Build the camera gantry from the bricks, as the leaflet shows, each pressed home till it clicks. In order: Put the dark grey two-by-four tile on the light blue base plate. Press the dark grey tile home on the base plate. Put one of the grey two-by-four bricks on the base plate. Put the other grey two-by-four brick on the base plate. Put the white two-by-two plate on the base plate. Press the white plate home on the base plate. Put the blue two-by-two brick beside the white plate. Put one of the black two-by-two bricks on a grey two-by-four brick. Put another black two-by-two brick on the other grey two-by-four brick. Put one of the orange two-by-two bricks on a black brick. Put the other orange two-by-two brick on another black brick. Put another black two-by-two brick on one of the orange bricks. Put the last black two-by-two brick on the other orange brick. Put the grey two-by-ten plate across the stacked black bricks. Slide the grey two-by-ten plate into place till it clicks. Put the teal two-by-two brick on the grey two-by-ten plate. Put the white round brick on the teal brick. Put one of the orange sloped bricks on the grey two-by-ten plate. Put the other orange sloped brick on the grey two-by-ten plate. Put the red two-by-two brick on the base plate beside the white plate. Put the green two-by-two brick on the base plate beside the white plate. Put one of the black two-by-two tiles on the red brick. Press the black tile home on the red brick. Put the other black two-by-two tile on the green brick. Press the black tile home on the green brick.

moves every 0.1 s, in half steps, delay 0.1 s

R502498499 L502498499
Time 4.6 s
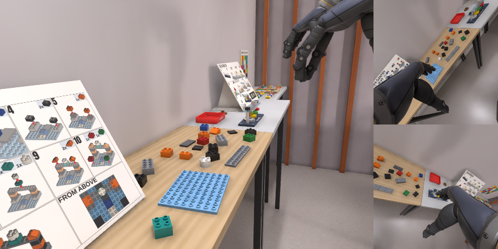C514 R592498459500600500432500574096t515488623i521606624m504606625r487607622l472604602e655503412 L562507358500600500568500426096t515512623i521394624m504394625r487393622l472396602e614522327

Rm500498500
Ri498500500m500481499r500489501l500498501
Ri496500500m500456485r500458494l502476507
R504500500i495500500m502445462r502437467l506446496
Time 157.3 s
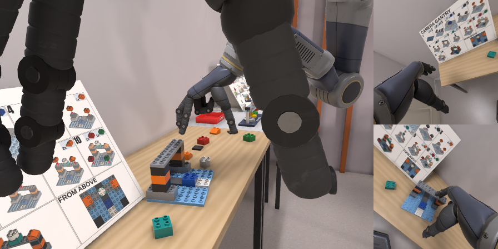C514 R507535384502600501404501528096t515488623i523602625m506607626r490540566l479539559e592520411 L494507276500600500598500480096t515512623i521394624m504394625r487393622l472396602e553522282

Re487492530
Re479484551
Re473478561
Re467472563
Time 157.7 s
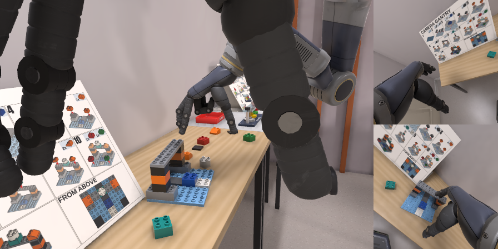C514 R506535384501600501404501528096t515488623i523602625m506607626r490540566l479539559e588517420 L494507276500600500598500480096t515512623i521394624m504394625r487393622l472396602e553522282

Re463468565
Re461462564
Re457458561
Re455454556
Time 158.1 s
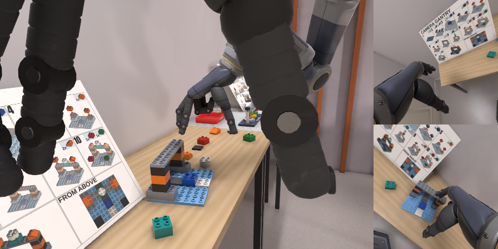C514 R506536384501600501404501528096t515488623i523603625m506607626r490540566l479539559e579508434 L494507276500600500598500480096t515512623i521394624m504394625r487393622l472396602e553522282

Re460456547
hold
hold
Re497496503
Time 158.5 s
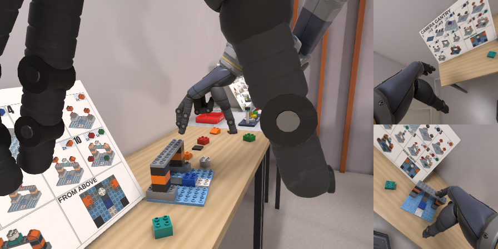C514 R506536384501600501404501528096t515488623i523603625m506607626r490540566l479539559e574503440 L494507276500600500598500480096t515512623i521394624m504394625r487393622l472396602e553522282

hold
hold
hold
hold
hold
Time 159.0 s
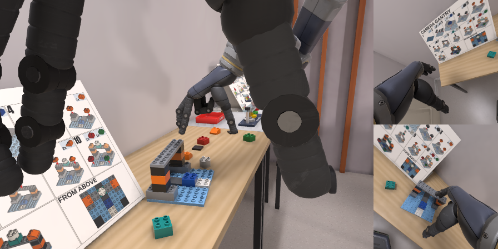C514 R507536384502600500404501528096t515488623i523603625m506607626r490540566l479539559e573502441 L494507276500600500598500480096t515512623i521394624m504394625r487393622l472396602e553522282

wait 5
R493502484500494500500t500514502i500493500m500491500
R481506467500486500500t500517502i500489500m500488500
R471510450500478500500t500515501i500490500m500489500
R463512438499472503500t500510500i501490500m500489500
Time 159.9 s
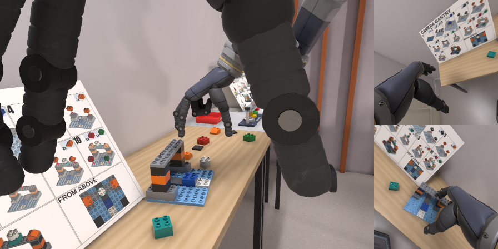C514 R504536381502600501403502523083t515499625i523596626m506599626r490540566l479539559e570503439 L494507276500600500598500480096t515512623i521394624m504394625r487393622l472396602e553522282

R458512431499468503500t500504500i501489500m500488500e444498477
R456514428499468503500t500506500i500496500m500489500e436492476
R454516428498468501500i500496500m500495500
R454520428498468501500m500497500
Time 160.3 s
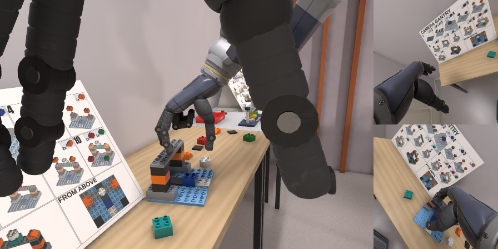C514 R495539366501600501400501501061t515508625i524584626m506585626r490540566l479539559e558503434 L494507276500600500598500480096t515512623i521394624m504394625r487393622l472396602e553522282

R458532431499470503500t499500500i500499500
R463546438499472503500t500505499i500497499m500495499r500501498l500500499
R472556458499480503500t500501500i500499500m500499500r500501500l501500500e477498478
R485560476499488503500m500501500e493504485
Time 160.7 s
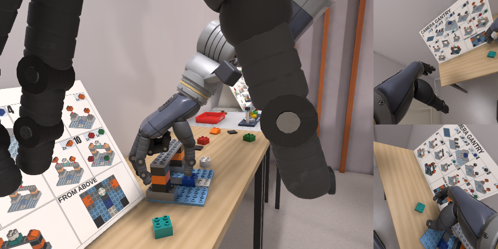C514 R485547350501600501403501477055t515512625i524582625m506581625r490540566l478539559e547501426 L494507276500600500598500480096t515512623i521394624m504394625r487393622l472396602e553522282

R496548491498494501500r500500501l500500501e505508491
R502532499498498501500t500499500e507508497
R501518502
R501508502
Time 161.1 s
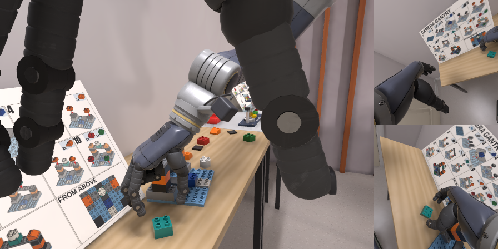C514 R483557347501600500404501472054t515512625i524582626m506582625r490541566l479539560e546502424 L494507276500600500598500480096t515512623i521394624m504394625r487393622l472396602e553522282

R503502501
R503502501
hold
hold
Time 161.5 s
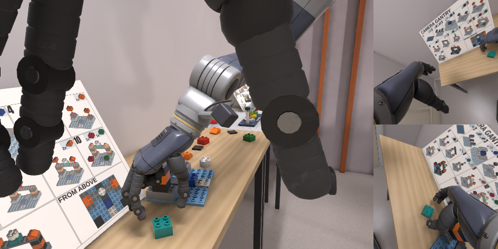C514 R483559347500600500404500472055t515512625i524582626m506582625r490541566l478539560e547503424 L494507276500600500598500480096t515512623i521394624m504394625r487393622l472396602e553522282

hold
R502514499t500505500i500495500m500495500
R501530497498502501500
R501534497t500505500i500495500m500495500
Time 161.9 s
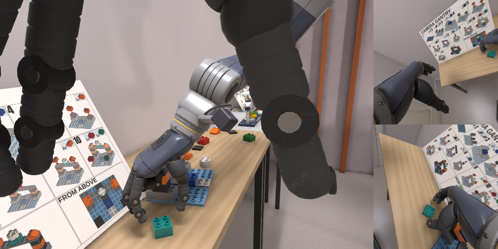C514 R483561347500600500404500472050t515514625i524579626m506579625r490541566l478539560e547503423 L494507276500600500598500480096t515512623i521394624m504394625r487393622l472396602e553522282

R502530499t500504500i500494500m500495500
R503518501t500504500i500494500m500495500
Rt500504500i500494500m500495500
Rt500504500i500494500m500495500
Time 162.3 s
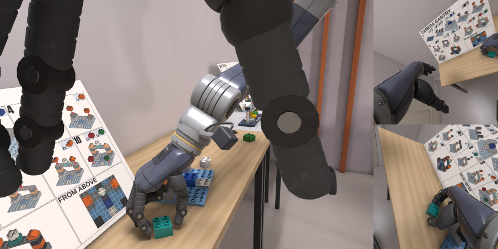C514 R483567347500600500404500473038t515519625i524572626m506573625r490541566l478539560e549506422 L494507276500600500598500480096t515512623i521394624m504394625r487393622l472396602e553522282

Rt500505500i500494500m500495500
Rt500505500i500493500m500495500
Rt500505500i500493500m500495500
Rt500502499i500497499m500499499
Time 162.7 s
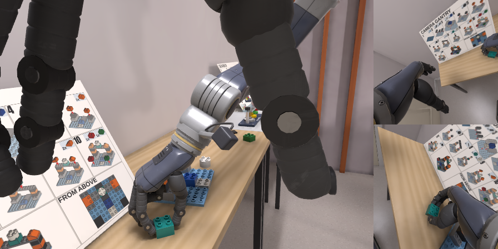C514 R483567347500600499404500473029t515523625i524566626m506567626r490541566l478539560e549506422 L494507276500600500598500480096t515512623i521394624m504394625r487393622l472396602e553522282

R503496501t501515496i499492497m500495497r500500499l501500499
R503478501t503529491i498487495m500489495r500500497l501500497
R503456501t504537486i497482494m500484494e486484508
R502432504501502502500r500500497l501500497e481478515
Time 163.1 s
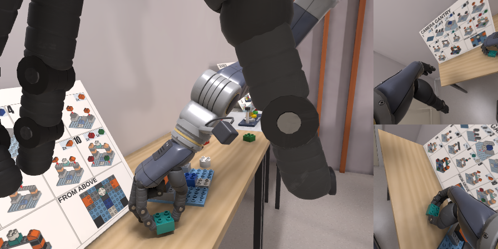C514 R483562347500600499404500473026t515525624i525565626m507566625r490540564l479539557e548504423 L494507276500600500598500480096t515512623i521394624m504394625r487393622l472396602e553522282

R502414510500504500500i497481493r500500497l501500497
R506412528500512500500m498484493
R511418548500520500500r500500497l500500498
R514432566502526499500i496481493l500500498e516490530
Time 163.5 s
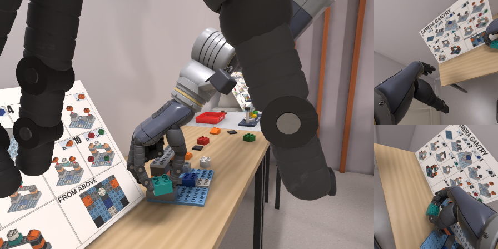C514 R484546351499600499402499479025t515525624i525565626m506566625r490540561l479539555e547501426 L494507276500600500598500480096t515512623i521394624m504394625r487393622l472396602e553522282

R518448578502532499500r500501497l500500498e525492530
R517460582500534500500e533498529
R517468582499534498500t505535486r500501498l500501499e538502525
R517478582501536497500e539504522
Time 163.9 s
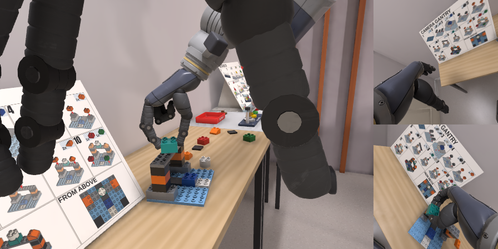C514 R487534368499600499400499503025t515525624i525565626m505566625r490541558l479539553e553500433 L494507276500600500598500480096t515512623i521394624m504394625r487393622l472396602e553522282

R517490580502534499500e541506519
R515514568500528500500r499501499l500501499e546510514
R512536550500522500500
R506540528502512499500
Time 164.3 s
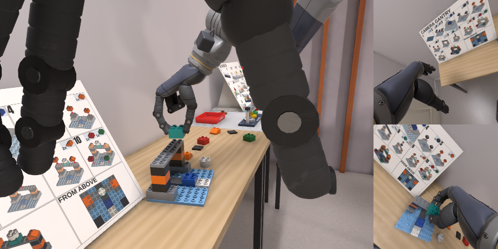C514 R490535384500600499404500526025t515525624i524565626m505566625r490542557l478541552e563502437 L494507276500600500598500480096t515512623i521394624m504394625r487393622l472396602e553522282

R504534509
R503520501
R502508499
hold
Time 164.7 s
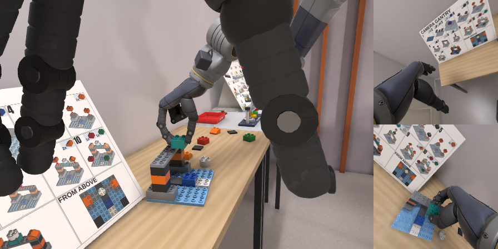C514 R490541386500600500404500530025t515525624i524565626m505566625r490542556l478541551e567504437 L494507276500600500598500480096t515512623i521394624m504394625r487393622l472396602e553522282

R502500499
hold
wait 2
R487500506
R473500512
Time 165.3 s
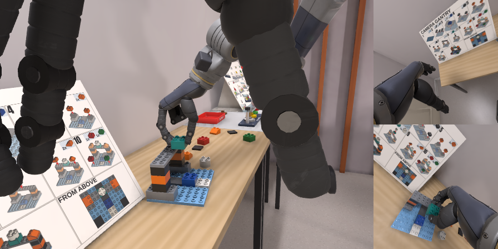C514 R490541386500600500404500529025t515525624i524565626m505566625r490542556l478541551e567504437 L494507276500600500598500480096t515512623i521394624m504394625r487393622l472396602e553522282

R471500513
R477500508
R487498506
R496498502
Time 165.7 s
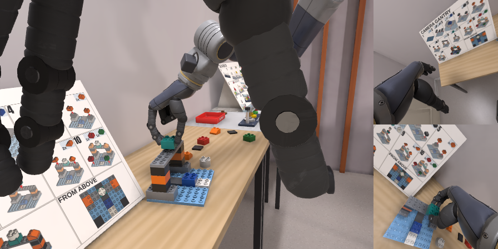C514 R484542389500600500404500529025t515525624i524565626m505566625r490542556l478541551e564503437 L494507276500600500598500480096t515512623i521394624m504394625r487393622l472396602e553522282

R501498502
hold
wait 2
Ri496480492r500501499l500501500
hold
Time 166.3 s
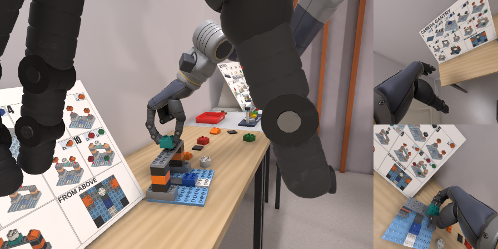C514 R483541389500600500404500529025t515525624i524565626m505566625r490542556l478541551e564503437 L494507276500600500598500480096t515512623i521394624m504394625r487393622l472396602e553522282

hold
R502504499500498500500
R500508500e500496504
R498510501e497496503
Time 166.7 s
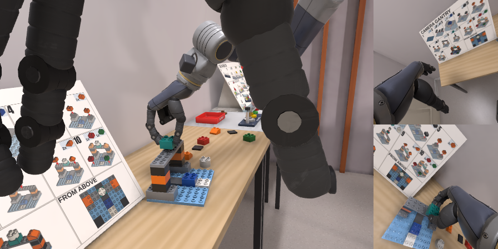C514 R483542389500600500404500529025t516525624i523565626m505566625r490543556l478542551e564503437 L494507276500600500598500480096t515512623i521394624m504394625r487393622l472396602e553522282

R498508501
R500504496
R504502494
R507502497
